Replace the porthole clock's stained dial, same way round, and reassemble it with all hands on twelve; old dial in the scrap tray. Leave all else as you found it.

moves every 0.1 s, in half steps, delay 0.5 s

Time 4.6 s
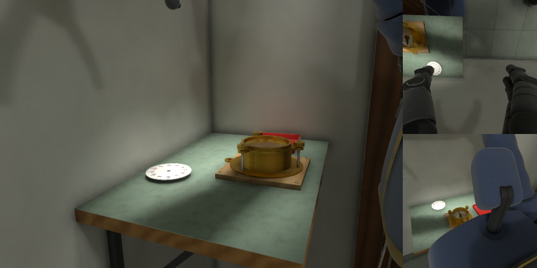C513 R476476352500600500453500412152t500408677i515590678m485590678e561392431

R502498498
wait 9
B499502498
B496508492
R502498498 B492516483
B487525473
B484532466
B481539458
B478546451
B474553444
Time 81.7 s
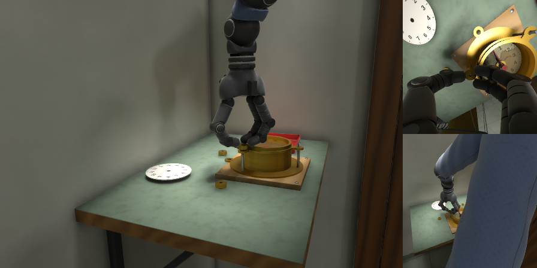C513 R521550423500600500582500557014t500481659i515517661m485517660e610398390

Rt500499500i500501500m500501500e502506512
R501500496500496500500t500497500i500502500m500502500e511512524
R501498496500506500500t500496500i500503500m500503500e518518535
R499496496500540500500t500495500i500505500m500505500e548546579
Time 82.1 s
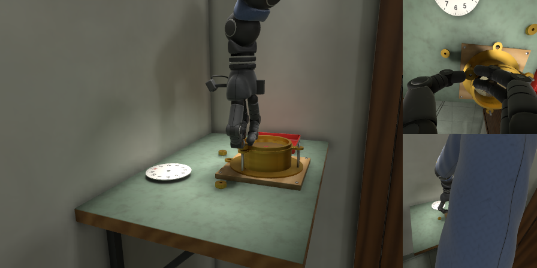C513 R521550423500600500525500597014t500481659i515517661m485518660e604394382

R498492498500578500500t500496500i500506500e572578618
R500494502500598500500e559576604
R500496502500602498500i500501500
R496496498500602498500
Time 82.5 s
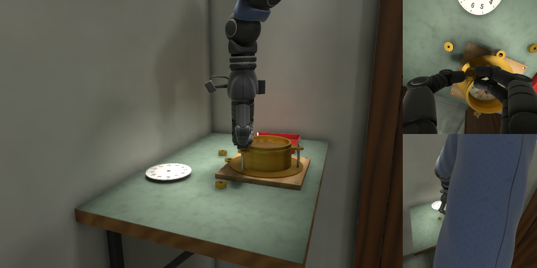C513 R521550422500600500516500599018t500479659i515519661m485519660e607395385

R497496496502602498500
R498498498502602500500e510532532
R498500500500600500500
R500500500500600500500
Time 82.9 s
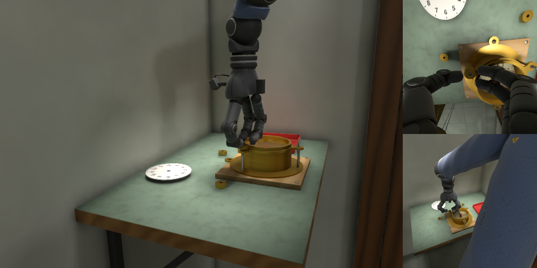C513 R521550423500600499571501570027t500475659i515524661m485523660e619408403

R500498500500602500500e509532527
R500498498500600500500
R500496498500602500500
R500498498500602500500e507530525
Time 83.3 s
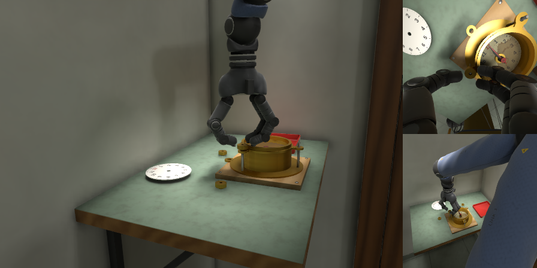C513 R521549423500600500600500505027t500474659i515524661m485523660e622414410

R500498498500602498500
R500500498500600498500
R500498498500600500500e507532523
R500498498500594500500
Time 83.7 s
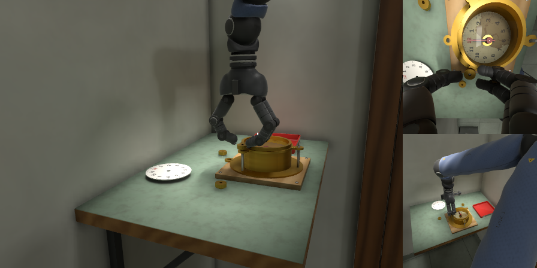C513 R521549423500600500577500436027t500474659i515524661m485523660e625420415

R501496496500590500500e503512508
R499498496500592500500
R499498496500596500500e502518512
R500500498500600500500
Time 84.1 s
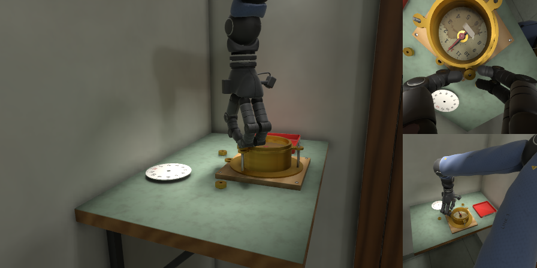C513 R521550423500600500514500401027t500474659i515524661m485523660e626426420

R500498498500600500500
R501498496500602500500e502528518
R499498496500600500500
R497496496500600500500
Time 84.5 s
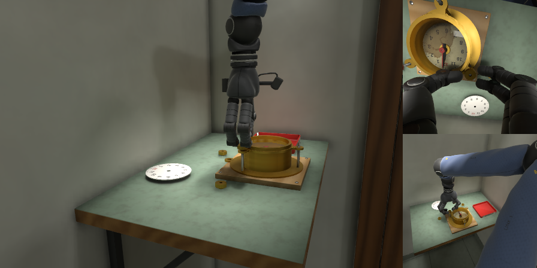C513 R521549423500600500448500414027t500474659i515524661m485523660e627429422

R498498498500600500500e500530516
R498500498500600500500
R499502496500600500500t500503500i500498500m500498500e498526514
R499504496500570500500t500506500i500494500m500495500
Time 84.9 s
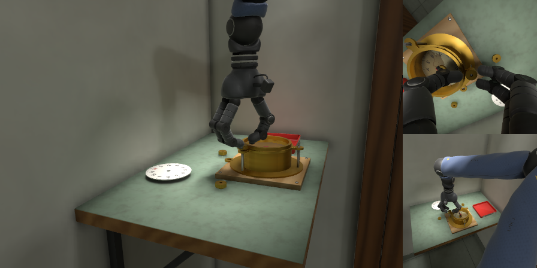C513 R522549422500600500404500471027t500474659i515524661m485523660e628434426

R498502498m500495500e497494496
R498500498500506500500t500504500i500494500m500495500e497486492
Rt500503500i500494500m500495500e499492496
Rt500503500i500500499m500495500
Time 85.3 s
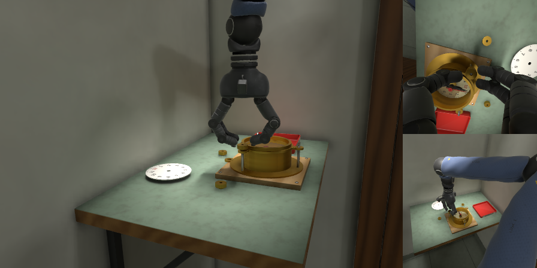C513 R521550422500600500409500542026t500475659i515523661m485523660e629440429

Rt500499499i500498498m500499499
R500500498500498500500t500504497i500494497m500495497
R500500498500470500500t500508494i500491496m500492495
R501500496500432498500t500511494i500489495m500490495
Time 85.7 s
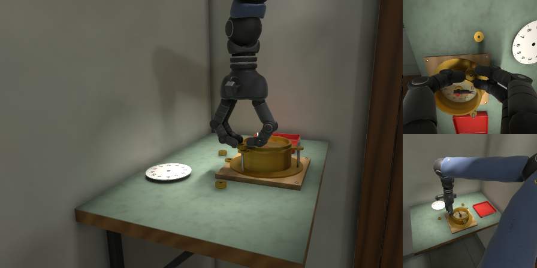C513 R521550422500600500416500555014t500481659i515517661m485518661e628438428

R500500498502408498500e496480487
R500500498502398500500i500488495m500489495
R500500498500396500500e498476486
R500500498500398498500
R501500496500398498500e494476483
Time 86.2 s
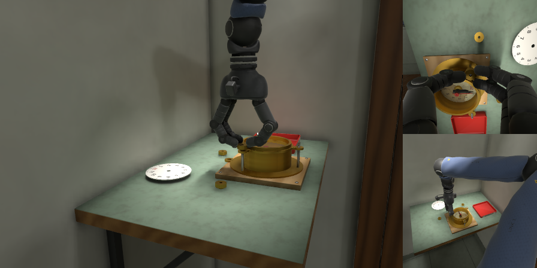C513 R521550422500600500409500542014t500481658i515517660m485518660e628437427

R501500496500398500500
R501500496500398500500e494476483
R501500496500398500500
R501500496500398500500e490474481
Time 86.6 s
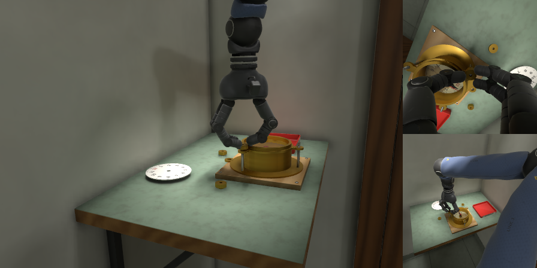C513 R521550423500600500404500471014t500481659i515517660m485517661e627432424

R501500496500396500500
R501502496500398500500e488476480
R501502496500398500500
R501502496500396500500e487474478
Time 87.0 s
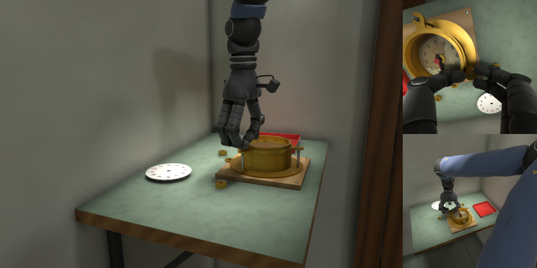C513 R521550423500600500447500415014t500480659i515517661m485517661e626426420

R501502496500398500500
R499502496500398500500
R499502494500398500500e483474474
R499502494502398500500
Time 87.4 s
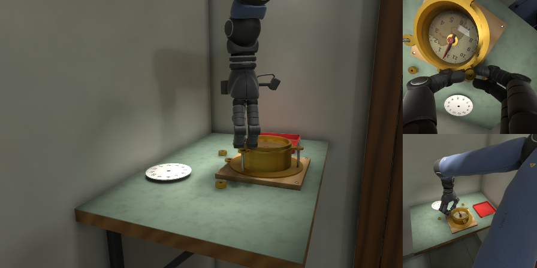C513 R521550423500600500518500402014t500480659i515516661m485517661e624420415

R499502494502398500500
R499502494500396498500e481476473
R499502494500398498500
R499502494500398500500e478474469
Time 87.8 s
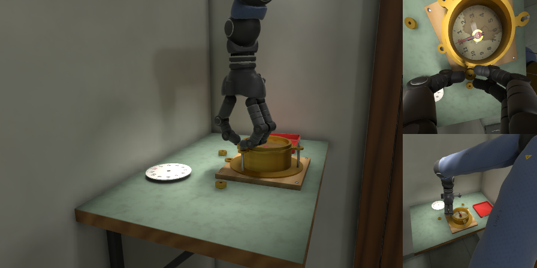C513 R521550423500600500580500440014t500480659i515516661m485517661e622414410

R501502492500398500500
R501502492500398500500
R501502492500396500500e476478469
R501502492500396500500
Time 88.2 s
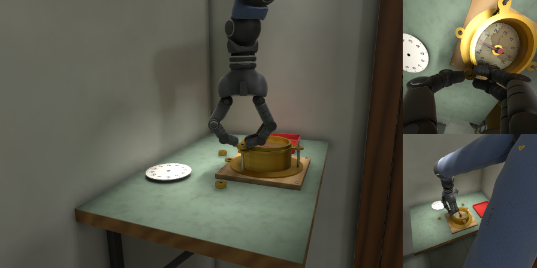C513 R521550423500600500600500509014t500480659i515516661m485517661e618408403

R501502492500396498500t500511494i500490495m500491495
R501502492500426498500t500505498i500495498m500496498
Rt500499500i500499500m500499500e498506504
R501502494500492500500t500498500i500501500m500501500e509516521
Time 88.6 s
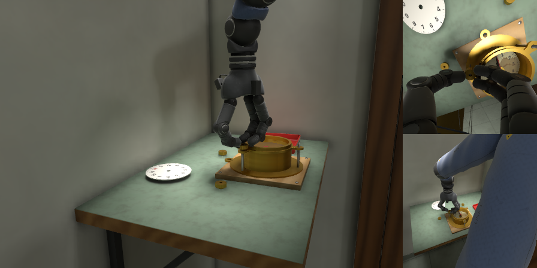C513 R521550423500600500569500573014t500480659i515516661m485517661e615402396

R501500494t500496500i500503500m500503500e513520528
R499498494500528500500t500495500i500504500m500505500e527538554
R498494498500570500500t500496500i500506500m500506500
R498494500500594500500i500505499m500504499
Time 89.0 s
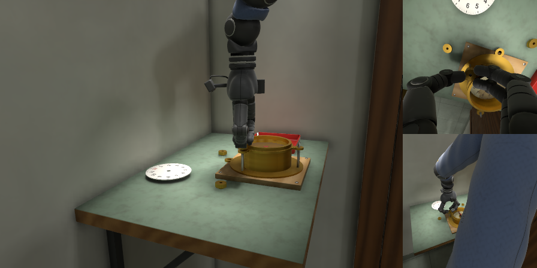C513 R521550423500600501515499599014t500481659i515517661m485517661e612399392

R496496499500600500500
R496498498500600500500i500501499
R498498500500602500500i500499500
R500498500500602500500
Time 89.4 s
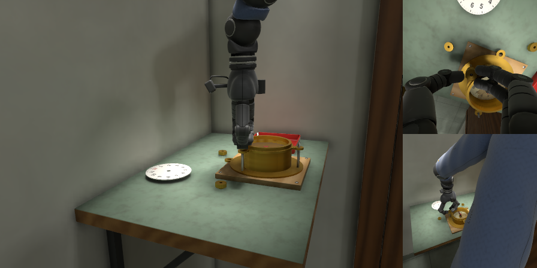C513 R521550422500600500528500596022t500476659i515521661m485521661e617405400

R500498500500602500500e509530527
R500498498500600500500
R498498498500602498500
R500498498500600498500
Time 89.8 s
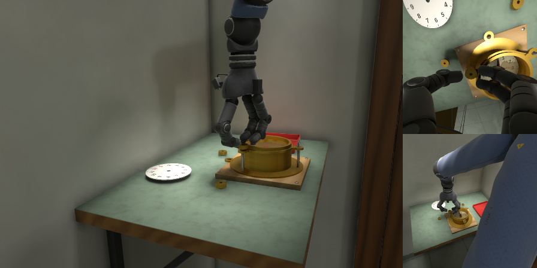C513 R521550422500600500585500553027t500475659i515524660m485524660e621412408

R500498500500600500500e507530525
R500498500502602500500
R501498496500602500500
R501500496500602500500e505532523
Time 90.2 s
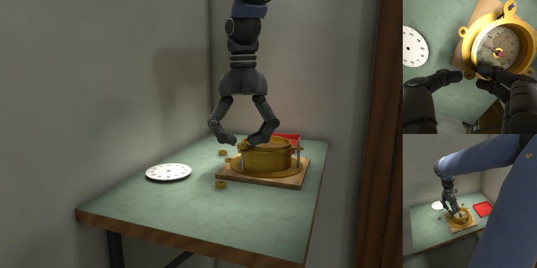C513 R521549423500600500598500482027t500475659i515523660m485524660e624418413

R500498498500602500500
R498496498500596500500e501516510
R500498498500592500500e499510506
R501498496500592498500
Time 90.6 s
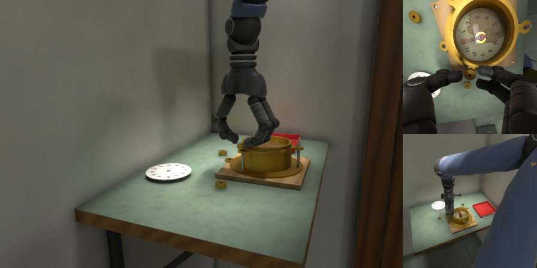C513 R521549423500600500561500421027t500475659i515523660m485524660e626424419

R501498496500594500500
R500498498500600500500e505530521
R500498498500600500500
R499498496500600500500e502526516
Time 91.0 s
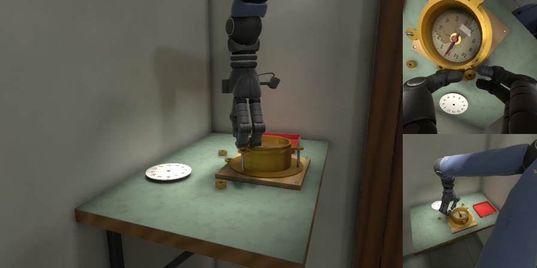C513 R521549423500600500494500400027t500475659i515523660m485524660e627427421

R499498496500602500500
R499498496500602500500
R499500496500602500500e500528516
R498500498500600500500
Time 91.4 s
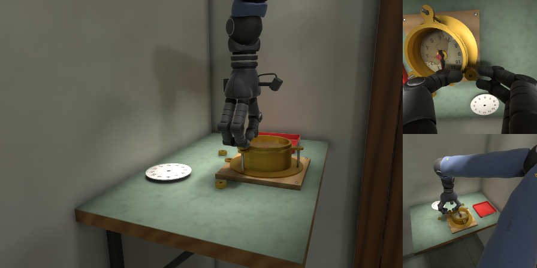C513 R522549423500600500431500427027t500475659i515523660m485524660e628433424

R497500496500602500500
R499502496500584500500t500505500i500495500m500495500e499520510
R498502498500544500500e496496498
Rt500505500i500495500m500495500
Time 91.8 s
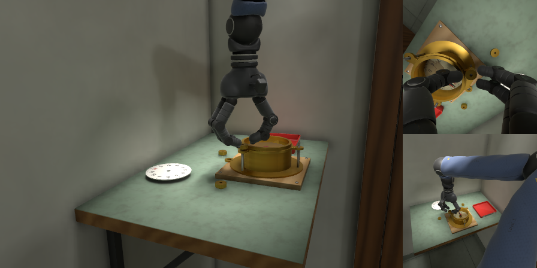C513 R522550422500600500400500492027t500475659i515523660m485524660e629438428

R499500496t500503500i500495500m500495500
R500500498t500503500i500495500m500499500
Rt500503500i500499500m500500499
Rt500500499i500498499m500498499
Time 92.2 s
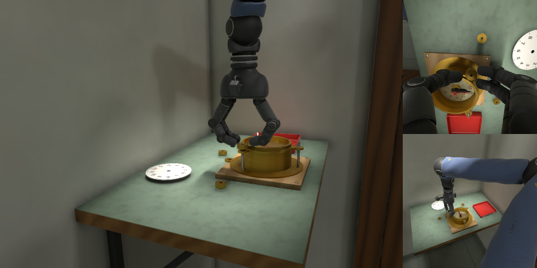C513 R521550422500600500416500554022t500477659i515521660m485522660e629441429

R500500498500482498500t500505496i500494496m500494497
R500500498500444498500t500508495i500490495m500490496e497484490
R500498498502412500500t500509495i500490495m500490496
R500498498502400500500t500510495i500489495e500476486
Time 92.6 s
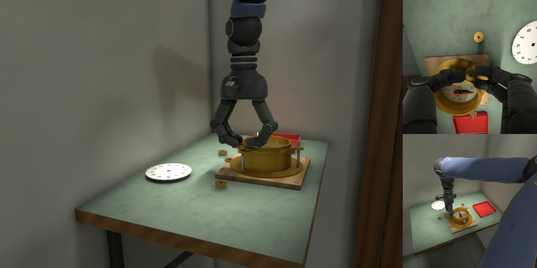C513 R521550422500600500416500554015t500481659i515518661m485519660e629440429

R500498498500398500500t500510494m500490495
R500498498500396498500e496478487
R501500496500396498500e496476485
R501500496500396500500
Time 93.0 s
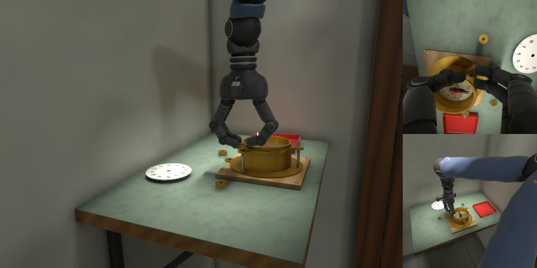C513 R521550422500600500401500514015t500481658i515517660m485518660e628437427

R501500496500396500500e496476483
R501500496500396500500
R501500496500396498500e490474481
R501500496500396498500
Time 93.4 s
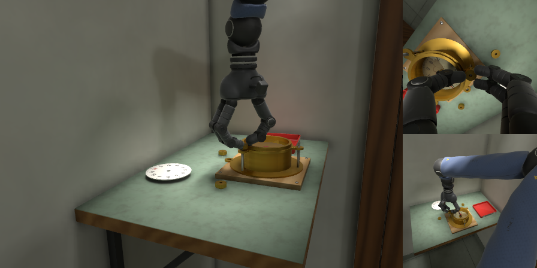C513 R521550423500600500412500452014t500481658i515517661m485518660e627432424

R501500496500398500500e490474481
R501500496500396500500
R501500496500396500500
R501500496500398500500e489474478
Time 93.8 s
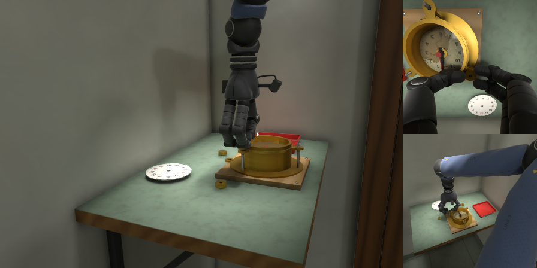C513 R521550423500600500468500405014t500480658i515517660m485518660e626427420

R499500496500398500500
R499500494500396500500
R499500494500396500500e487474474
R499500494500396500500
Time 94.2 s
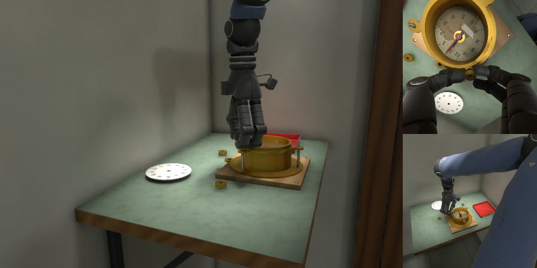C513 R521550423500600500540500408014t500480658i515516660m485517660e624421416

R499500494500396500500
R499500494500396500500e483474472
R501500492500398500500
R501500492500398500500
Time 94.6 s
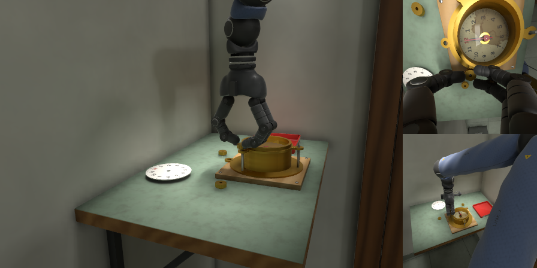C513 R521550423500600500591500458014t500480658i515516660m485517660e622415410

R501502492500396500500e480474469
R501502492500396500500
R501502492500396500500
R501502492500396500500
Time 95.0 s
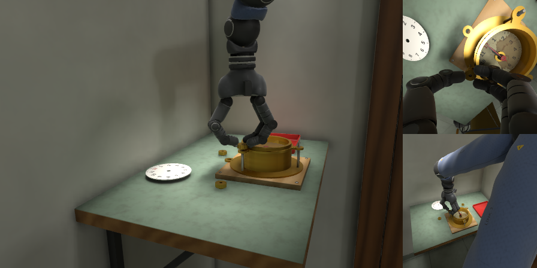C513 R521550423500600500596500530014t500480658i515516660m485517660e618408404

R501502492500416500500t500506497i500494497m500495498
R501502492500454500500t500501500i500499500m500499500
R501500494t500498500i500501500m500501500e502510512
Rt500496500i500502500m500503500e509518523
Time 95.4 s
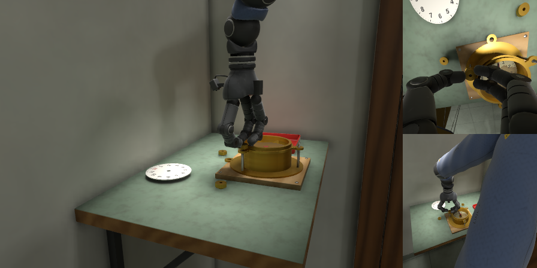C513 R521550423500600500550500586014t500480658i515517660m485518660e615403397

R501498496500516500500t500495500i500504500m500504500
R499494496500556500500t500496500i500506500m500504500
R496492498500588500500m500503500
R498496500500598500500i500502500
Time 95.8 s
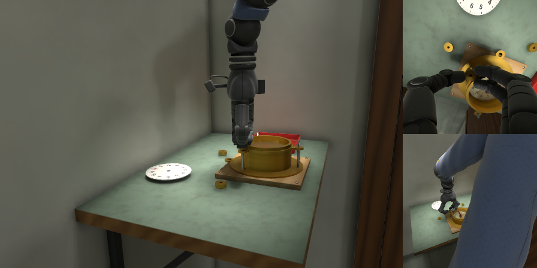C513 R521550422500600500515500599015t500481658i515518661m485519660e613401394

R498498500500602500500t500500501
R498498500500602498500t500500501i500500499
R500498500500602498500
R498498500500600500500e510530530
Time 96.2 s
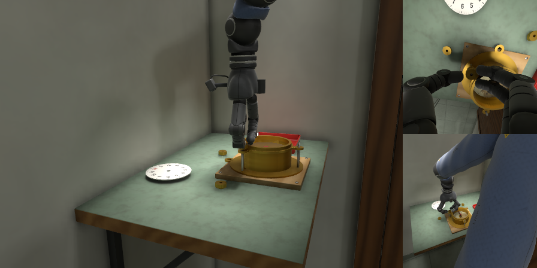C513 R521550422500600500548500588025t500475658i515523661m485523660e617405399

R498498498502602500500
R500496498502602500500
R500498498500600500500
R500500500500600500500e509532527
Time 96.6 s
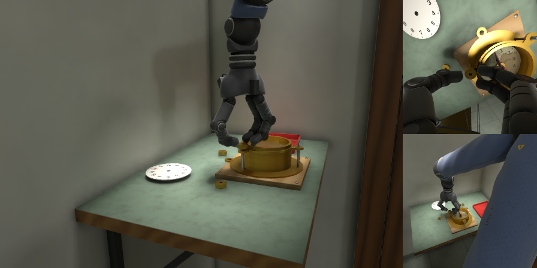C513 R521549423500600500594500533026t500475659i515524660m485523660e620411407

R500498500500600500500
R500498498500602500500
R501498496500600500500e505530523
R500500498500602498500
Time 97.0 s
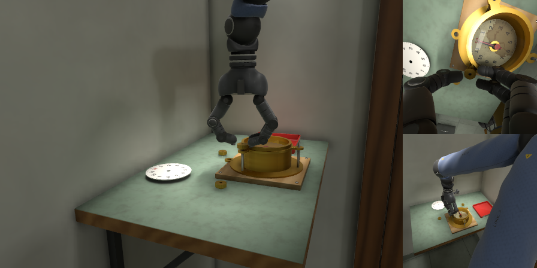C513 R521549423500600500592500461026t500475659i515524660m485523660e624418413

R500496498500598500500
R500498498500594500500e507528521
R501498496500590500500e501510508
R499498496500594500500e497508506
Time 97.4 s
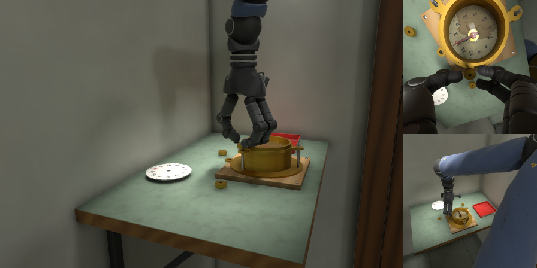C513 R521550423500600500542500409026t500475659i515524660m485523660e626424418

R499498496500598500500
R501498496500600500500e504528519
R500500498500602500500
R499498496500602500500
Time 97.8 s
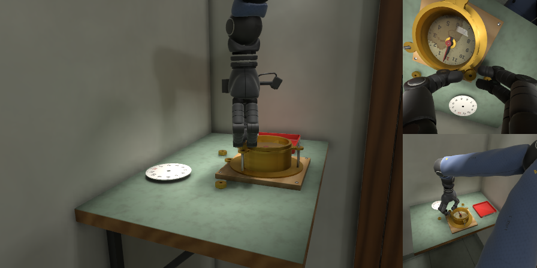C513 R521549423500600500474500403026t500475659i515524660m485523660e627428421

R499498496500602500500e502530518
R499496496500600500500
R499498496500600500500e502526514
R498502498500602500500
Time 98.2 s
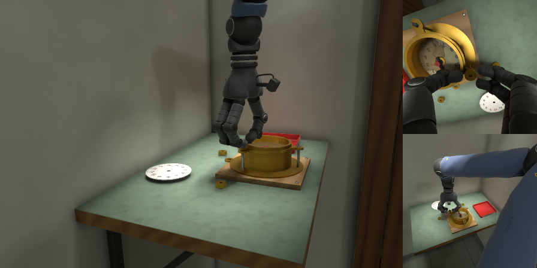C513 R522549422500600500417500444026t500475659i515524660m485523660e628432424

R498502498500592500500t500505500i500495500m500495500e498522512
R498502498500554500500e498506504
R499502496i500495500m500495500e497490496
R499500496t500503500i500495500m500495500
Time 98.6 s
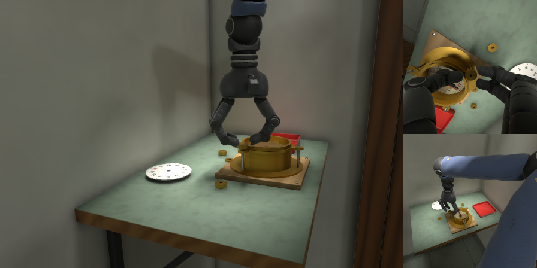C513 R521549422500600500401500514026t500475659i515524660m485523660e628438427

Rt500503500i500499500m500499500
Rt500503500i500501500
Rt500501498i500497498m500497498
R498500498500490500500t500505496i500493497m500493497
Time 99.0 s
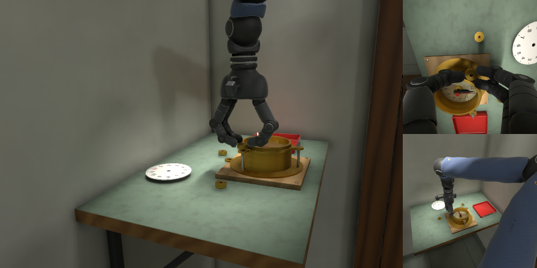C513 R521550422500600500416500555017t500480659i515519660m485519660e628439428

R498500498500456500500t500509494i500490495m500489495
R500498498500420500500e499484490
R501498496500402500500t500509495i500491496
R501498496500396500500e496474483
R501498496500398498500
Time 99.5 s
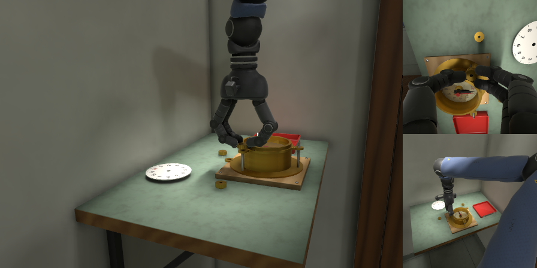C513 R521550422500600500416500554015t500481658i515519660m485519660e628438428

R501498496502398498500
R501500496500396500500e494476483
R501500496500396500500
R501500496500396500500
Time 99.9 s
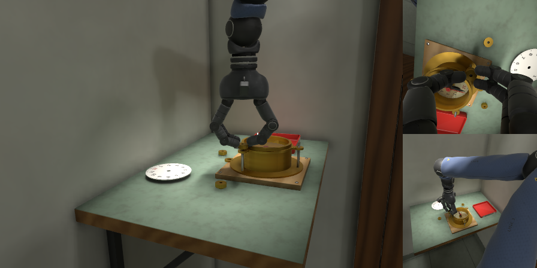C513 R521550423500600500400500501015t500481658i515518660m485518660e628434425

R499500496500396500500e490476483
R499500496500398500500
R499500496502396500500
R499500496500398500500e487474478
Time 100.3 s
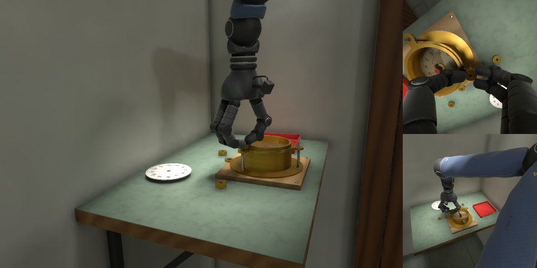C513 R521550423500600500425500434015t500481658i515518660m485518660e627428421

R499500496500396498500
R499500496500398498500
R499500496500398500500t500509496m500492496e489474476
R499500494500396500500
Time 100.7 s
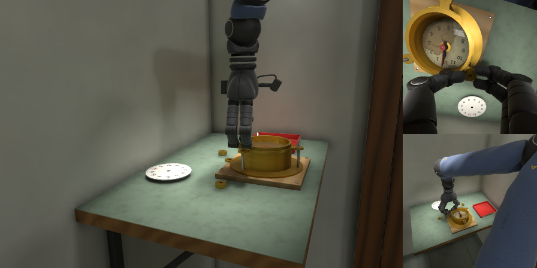C513 R521550423500600500488500401015t500481658i515517660m485518660e625423417

R499500494502398500500
R499498494500396500500e485474472
R499498494500396500500
R499498494500398500500e482472469
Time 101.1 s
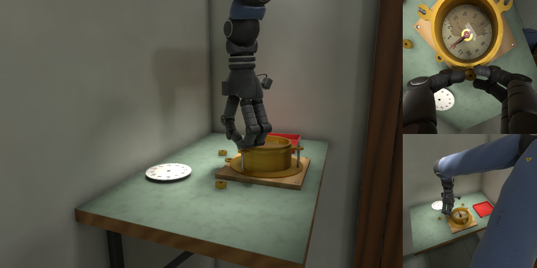C513 R521550423500600500558499419015t500480658i515517660m485518660e622416412

R499496494500396500500
R499496494500396500500
R499494494500398500500e482474467
R501494494500398500500
